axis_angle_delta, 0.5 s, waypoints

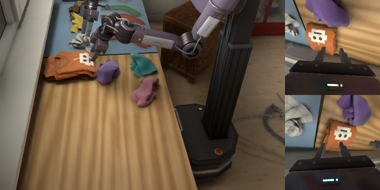R 634 -125 919, 27 33 -90, -40 89 21, 46. L 603 75 919, 41 -23 -88, 4 97 -23, 46. Base. Camera 588 1306 1717, -13 -75 -65, -99 15 3

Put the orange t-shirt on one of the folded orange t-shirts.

right position: 0.6 0.5 0.2; rotation: 0.37 0.63 -0.68 6.7
left position: 0.0 -0.2 0.1; rotation: -0.45 0.52 0.73 8.2
base: 0.0 0.0 0.0
